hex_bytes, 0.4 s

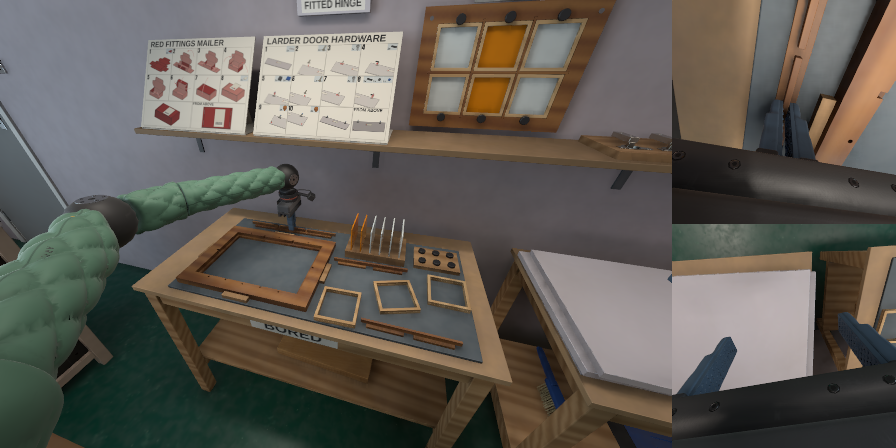R 598 282 276, 0 100 0, -99 0 10, 110. L -174 536 825, 0 100 0, -26 0 -96, 5. Base. Head 6 32. Camera 568, 0 54 84, 100 0 0

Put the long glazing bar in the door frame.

8008008008008008000007F97FC735800800800FF5800800800800800
